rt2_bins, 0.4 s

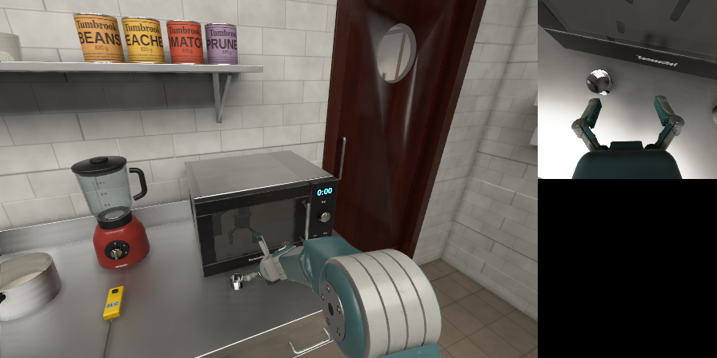R 626 249 952, 53 48 -70, 67 -74 0, 70. Base. Head 5 23. Camera 35 163 1519, 92 7 -39, 8 -100 0

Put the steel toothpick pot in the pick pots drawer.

0 113 160 123 128 128 138 1 128 128 128 128 128
